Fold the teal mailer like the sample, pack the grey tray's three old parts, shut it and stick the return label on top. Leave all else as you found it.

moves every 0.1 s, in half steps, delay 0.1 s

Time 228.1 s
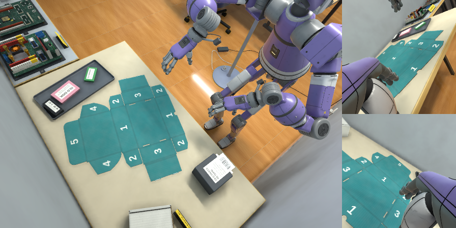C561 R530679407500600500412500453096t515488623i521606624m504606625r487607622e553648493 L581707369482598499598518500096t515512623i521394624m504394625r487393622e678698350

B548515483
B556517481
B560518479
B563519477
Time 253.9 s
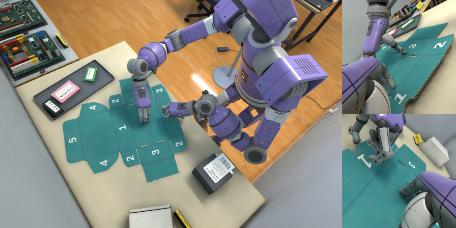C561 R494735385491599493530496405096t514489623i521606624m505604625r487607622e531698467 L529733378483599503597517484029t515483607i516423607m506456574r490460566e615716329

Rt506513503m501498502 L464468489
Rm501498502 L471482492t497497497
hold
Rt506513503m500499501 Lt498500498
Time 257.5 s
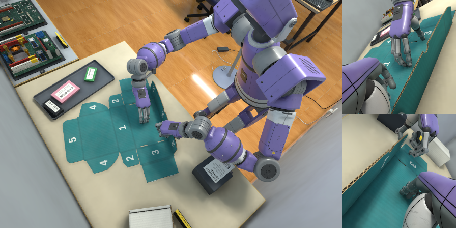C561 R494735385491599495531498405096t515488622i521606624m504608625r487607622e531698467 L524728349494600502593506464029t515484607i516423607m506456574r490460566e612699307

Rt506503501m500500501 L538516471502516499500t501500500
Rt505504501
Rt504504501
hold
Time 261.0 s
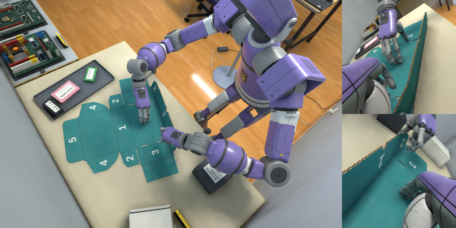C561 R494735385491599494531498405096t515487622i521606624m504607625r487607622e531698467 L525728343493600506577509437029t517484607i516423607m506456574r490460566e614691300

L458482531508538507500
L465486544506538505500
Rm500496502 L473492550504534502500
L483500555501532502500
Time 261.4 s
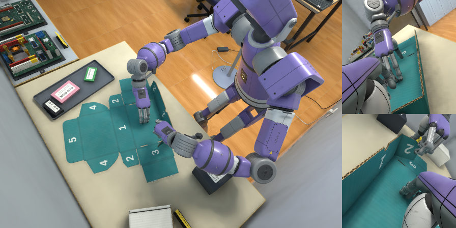C561 R494735385491599494531498405096t515487622i521606624m504607625r487607622e531698467 L516724349490599514556517419030t516485607i516423607m506456574r490460566e602693304

Rm500495502 L495506556500530500500t499499499
L503508550499526498500
Rm501495502 L509508538500522500500
L506500515500514500500
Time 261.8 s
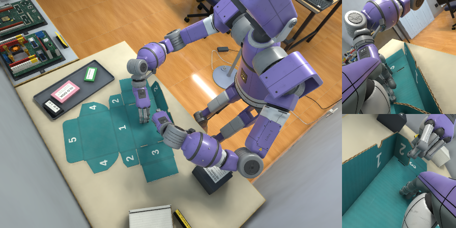C561 R494735385491599494531497405096t515487622i521606624m504607625r487607622e531698467 L515724361493598516537517409029t515484607i516423607m506456574r490460566e593694309

L496482485
L487466462500498500500t501500500
L488462457502496499500
L476470451502492499500
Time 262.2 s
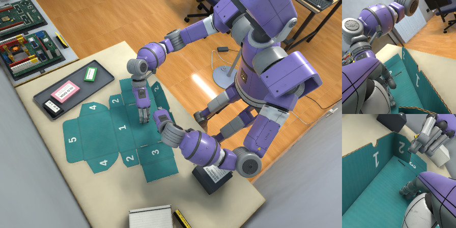C561 R494735385491599494531497405096t515487622i521606624m504607625r487607622e531698467 L516720359494598516531517407029t515483607i516423607m506456574r490460566e591693309

L451488431499486498500
L433502417499480498500
L426508411500478500500
L428514414500476503500
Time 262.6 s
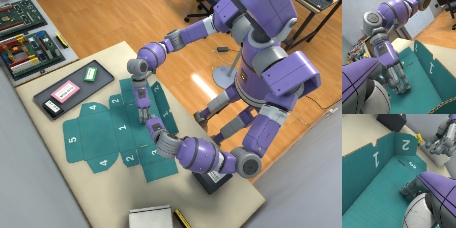C561 R494735385491599494531497405096t515487622i521606624m504607625r487607622e531698467 L507717346493598516540517410029t516484607i516423607m506456574r490460566e587688307

L429528418498472504500
Rm501495501 L433540423498468504500
L434550425498464507500
L438562434498466507500
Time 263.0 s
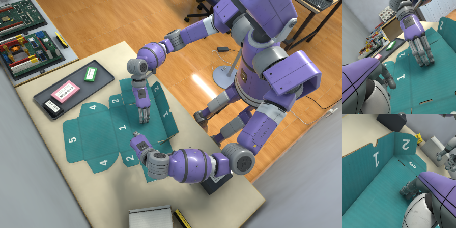C561 R494735385491599494531497405096t515487622i521606624m504607625r487607622e531698467 L492721329489598515556519420029t516484607i516423607m506456574r490460566e580686310

L452576456498474504500
Rm501494502 L466574478497484502500
L481556494497492502500
L491534502
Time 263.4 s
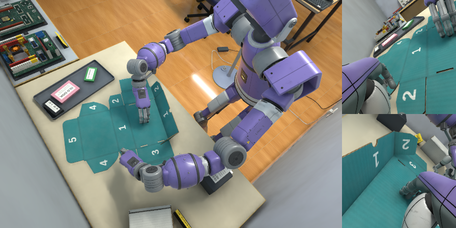C561 R494735385491599494531497405096t515487622i521606624m504607625r487607622e531698467 L483735319483598512570520431029t516484607i516423607m506456574r490460566e574686316

hold
L497508500
L497508500t500501500
hold
hold
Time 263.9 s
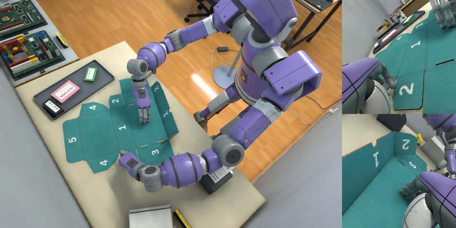C561 R494735385491599494531497405096t515487622i521606624m504607625r487607622e531698467 L482739319482598510571520432029t516483607i516423607m506456574r490460566e573687317

hold
hold
hold
hold
hold
Lt500501501
hold
Lt500502501
hold
hold
hold
Rm501493502
Lt499501500
hold
hold
hold
hold
hold
hold
hold
hold
hold
hold
Lt500501500
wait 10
Lt499502500
hold
L496508505
Rm501492502 L494508512
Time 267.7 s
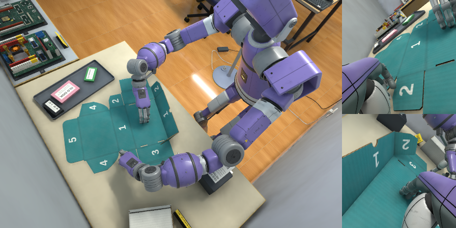C561 R494735385491599494531497405096t515487622i521606624m504607625r487607622e531698467 L481738319482598510571520432030t516484607i516423607m506456574r490460566e573687317

L492508516
L492508519t501500499e501502502
L494506515e502500499
L497504510t502499499
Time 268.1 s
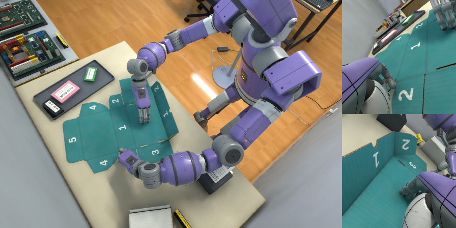C561 R494735384491599494531497405096t515486622i521606624m504606625r487607622e531698467 L481738321482598509571519432031t514486607i516423607m506456574r490460566e573687317

Rm501493502 Lt503499499
Rt504506501
Lt504498499
L496504508
Rt504506502 Lt505498498
hold
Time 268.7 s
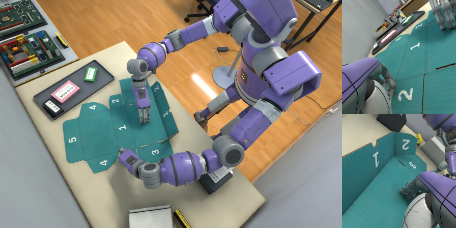C561 R494735384491599494531497405096t515486621i521606624m504606625r487607622e531698467 L481738321482598510571520432030t514485607i516423607m506456574r490460566e574687317

Lt505498498
Rm501494502 L496502508t505498498
Rt504506501 L496500508
Rm501495502 L496498508t505499499
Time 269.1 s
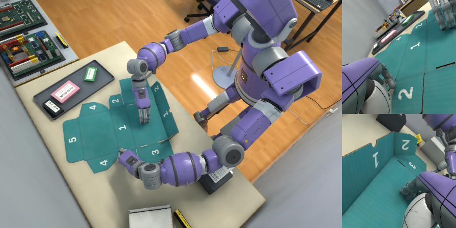C561 R494735384491599494531497405096t515486622i521606624m504605625r487607622e531698467 L481738321482598510571520432029t515484607i516423607m506456574r490460566e573687317

L496496508t505499499
L497492510t505499499
L496490511
L497484512t505499499
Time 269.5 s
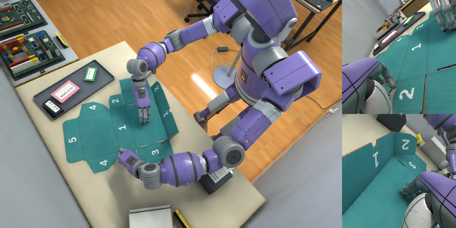C561 R494735385491599494531497405096t515486621i521606624m504606626r487607622e531698467 L481737321482598510571520432029t516484607i516423607m506456574r490460566e574687317

L494472515
L491464522
L490462527
Rm500494501 L492468529
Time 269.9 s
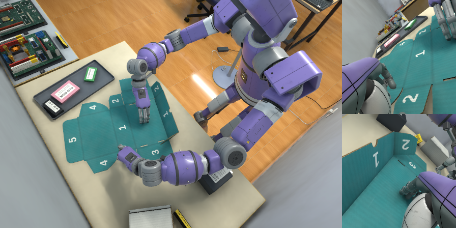C561 R494735385491599494531497405096t515486621i521606624m504606626r487607622e531698467 L480730322482598510571520432029t517484607i516423607m506456574r490460566e574685315

L493484520t503500499
hold
Lt498501500
Lt496502500
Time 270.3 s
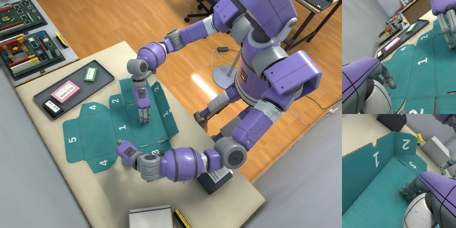C561 R494735385491599494531497405096t515487621i521606624m504607625r487607622e531698467 L480727326482598510571520432028t520482606i516423607m506456574r490460566e574685315

Rm501494502 L497502500
Lt498501500
hold
hold
hold
hold
hold
Rm501493502
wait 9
L506522471
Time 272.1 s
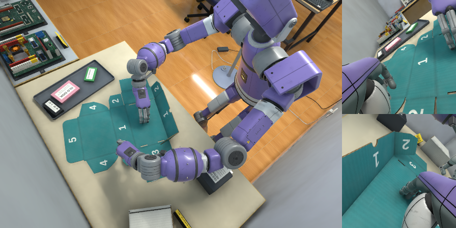C561 R494735385491599494531497405096t515487621i521606624m504607625r487607622e531698467 L480727326482598510571520432029t516484607i516423607m506456574r490460566e575685315

L513542448
L512556459
L501556492
L492540516
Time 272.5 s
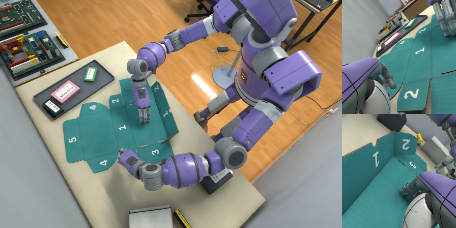C561 R494735385491599494531497405096t515487621i521606624m504607625r487607622e531698467 L482733319482598511571520432029t516484607i516423607m506456574r490460566e575686315

L488514527
L485500534
L485496534
L487482530498510504500
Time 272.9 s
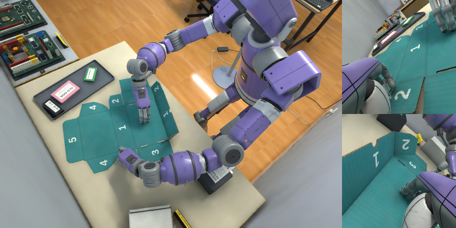C561 R494735385491599494531497405096t515487621i521606624m504607625r487607622e531698467 L480738323482598510571520432029t516484607i516423607m506456574r490460566e574688318

L488470524494520509500
L489460528494524505500
Rm501493502 L489460538490526497500
L486468548487524492500
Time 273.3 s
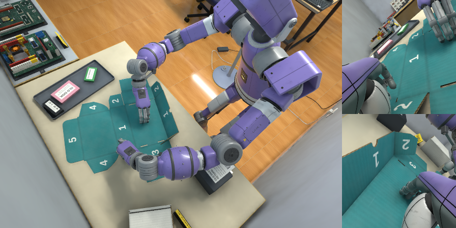C561 R494735385491599494531497405096t515487621i521606624m504607625r487607622e531698467 L478732330480597509562520424029t516484607i516423607m506456574r490460566e571686319

L485478556484522489500
L482494563483522488500
L481506562482522489500
L487516552480522490500
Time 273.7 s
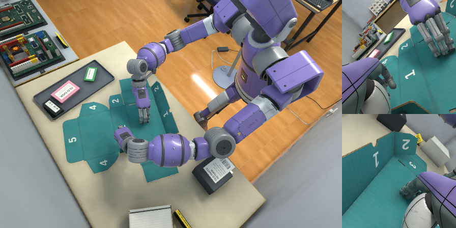C561 R494735385491599494531497405096t515487621i521606624m504607625r487607622e531698467 L476727341487599502548508413029t516484607i516423607m506456574r490460566e563680324

L492516533481520492500
Rm501492502 L500494503492510493500
L506468481505502496500
L510454467510498500500
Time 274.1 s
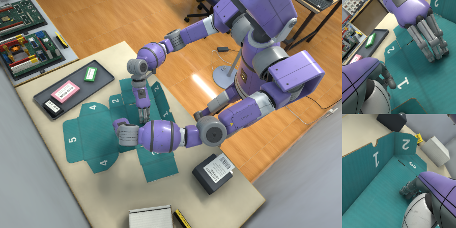C561 R494735385491599494531497405096t515487621i521606624m504607625r487607622e531698467 L475728348493599492536495407029t516484607i516423607m506456574r490460566e556676332

L515456464512500499500e517486462
L536470451513500498500e535500446
L559482436518498497500e558520437
L576490428520498497500e570528433
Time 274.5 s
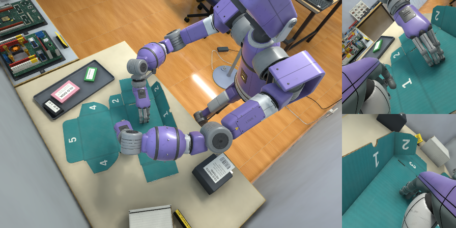C561 R494735385491599494531497405096t515487621i521606624m504607625r487607622e531698467 L480719340493600499537502407029t516484607i516423607m506456574r490460566e561674323

L578492427519498498500
L576508431513500498500
L569522436509500498500
L569532436507500500500
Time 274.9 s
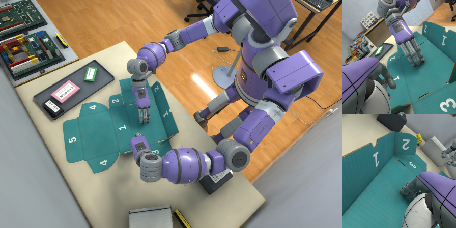C561 R494735385491599494531497405096t515486621i521606624m504606625r487607622e531698467 L496718325494599512538513408029t516484607i516423607m506456574r490460566e576680310

L573538433
L571540435503500500500
Rm500492502 L566542441503500500500
L538560467
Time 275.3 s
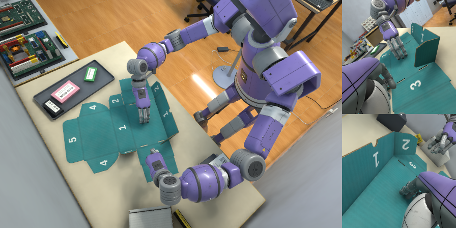C561 R494735385491599494531497405096t515486621i521606624m504606625r487607622e531698467 L512725312493599515538517409029t516484607i516423607m506456574r490460566e590684303

L508572497
L494562509
L493540508
R504534505 L495520504
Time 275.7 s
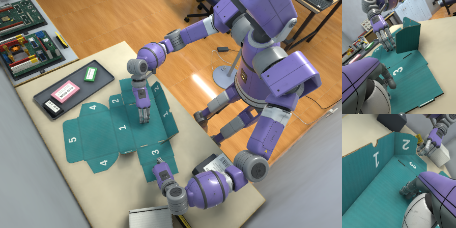C561 R494735385491599494531497405096t515486621i521606624m504606625r487607622e531698467 L517737308493598516538518409029t516484607i516423607m506456574r490460566e593688304

hold
L498508501
L498508501502500499500
Rm501492502
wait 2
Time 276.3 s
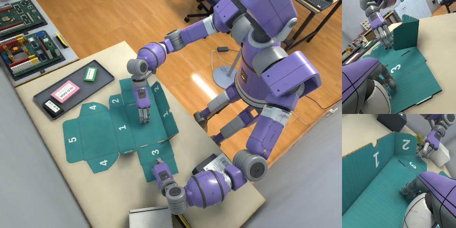C561 R494735385491599494531497405096t515486621i521606624m504606625r487607622e531698467 L517739309493599515538517409029t516484607i516423607m506456574r490460566e592688304

Lt501501501
hold
Rm502492502
hold
Lt501501500
hold
Lt500502500
hold
hold
hold
Lt501501500
hold
hold
hold
hold
hold
hold
hold
hold
hold
Rm501492502
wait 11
L496508508
L494508515
L490508520e498500501
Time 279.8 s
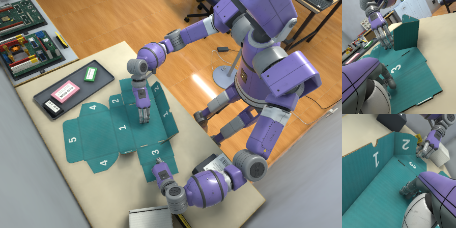C561 R494735385491599494531497405096t515486621i521606624m504606625r487607622e531698467 L517739309493599515538517409030t516484607i516423607m506456574r490460566e592688304

Rm501493502 L492508519t501500500
L494506512
R504536505 L497504510
Lt501498500
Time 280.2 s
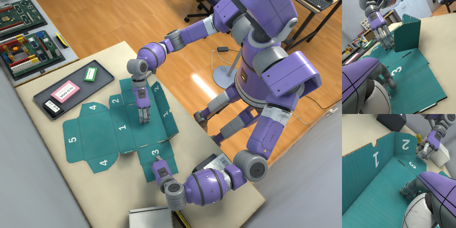C561 R494735384491599494531497405096t515486621i521606624m504606625r487607622e531698467 L516738311493599515538517409032t516486608i516423607m506456574r490460566e593688304

hold
Lt501497499
Lt501496499
hold
Lt501496499
hold
Lt501495498
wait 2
Rm500494502 L493502510
L493498510
